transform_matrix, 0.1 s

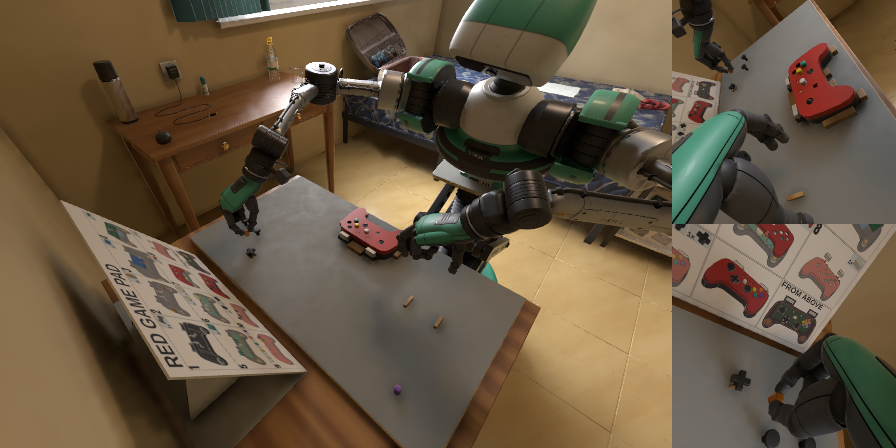R 674 -324 67, 0 0 -100, 96 -27 0, 0, tips 15 37 124, 16 59 125, 7 43 67, -10 40 59, -21 40 53. L 503 73 116, 0 0 -100, -16 99 0, 78, tips 15 0 124, 24 -93 125, 6 -94 125, -10 -40 66, -21 -39 60. Base. Camera 913 213 564, -54 -52 -67, -68 73 -2
right matrix: 0.268 0.964 -0.001 0.674 0.964 -0.268 -0.002 -0.324 -0.002 0.000 -1.000 0.067; gripper: 0.000; thumb: 0.015 0.037 0.124; index: 0.016 0.059 0.125; middle: 0.007 0.043 0.067; ring: -0.010 0.040 0.059; little: -0.021 0.040 0.053
left matrix: -0.986 -0.164 0.002 0.503 -0.164 0.986 0.002 0.073 -0.002 0.002 -1.000 0.116; gripper: 0.078; thumb: 0.015 0.000 0.124; index: 0.024 -0.093 0.125; middle: 0.006 -0.094 0.125; ring: -0.010 -0.040 0.066; little: -0.021 -0.039 0.060
base: 0.000 0.000 0.000

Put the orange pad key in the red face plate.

right matrix: 0.164 0.986 -0.001 0.661 0.986 -0.164 -0.002 -0.312 -0.002 0.000 -1.000 0.087; thumb: 0.016 0.046 0.121; index: 0.018 0.049 0.122; middle: 0.007 0.043 0.065; ring: -0.010 0.041 0.057; little: -0.021 0.041 0.052
left matrix: -0.986 -0.164 0.002 0.503 -0.164 0.986 0.002 0.073 -0.003 0.002 -1.000 0.117; middle: 0.006 -0.093 0.125
